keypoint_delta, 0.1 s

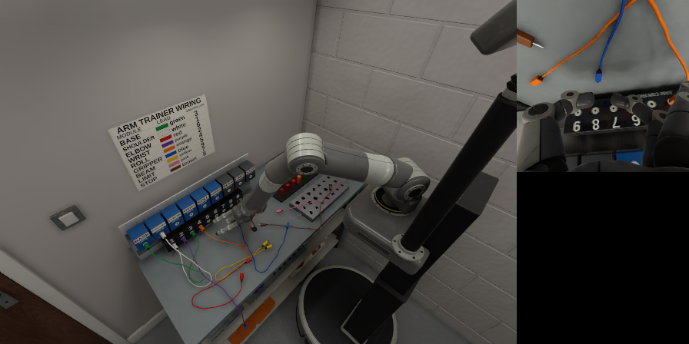R -126 1016 771, -34 86 38, -84 -10 -53, 25, tips 0 -25 158, 30 126 156, 0 23 160, -30 123 159. Base. Camera 1084, -1 67 74, 100 2 0

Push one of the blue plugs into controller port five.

R498521507499500499499500498t500500500i500500501m500499500r500503498 B500500500
